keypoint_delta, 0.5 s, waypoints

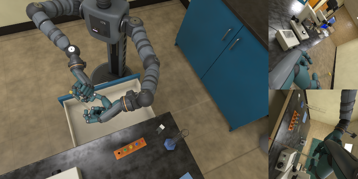R -180 721 309, -30 39 -87, 93 -7 -36, 1, tips 18 36 106, 18 57 108, 7 45 62, -10 43 56, -22 42 51. L -130 631 261, -89 14 43, 37 -34 87, 18, tips 17 -24 106, 17 -70 107, 6 -43 74, -10 -40 66, -21 -39 60. Camera 1127, 7 88 46, 100 -8 0

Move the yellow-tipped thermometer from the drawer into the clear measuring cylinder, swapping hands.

R500500500504500499496501502t501506497i501495497m500499500r500500500l500500500 L436499547496508492498493497t500499500i500501500m500500499r500500500l500500500
